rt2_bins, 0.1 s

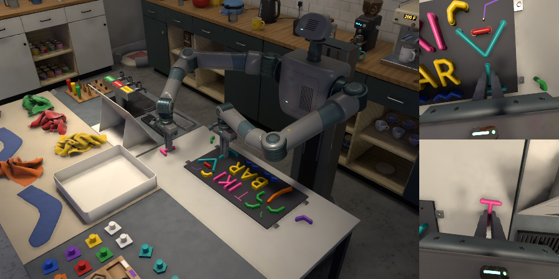R 609 -435 15, 0 0 -100, -7 -100 0, 10. L 437 -193 26, 1 -1 -100, -1 -100 1, 10. Base. Camera 1480 905 1171, -54 -62 -57, -75 66 -1

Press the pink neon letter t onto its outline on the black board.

0 128 128 128 128 128 128 255 128 128 128 128 128 128 255 128 128 128
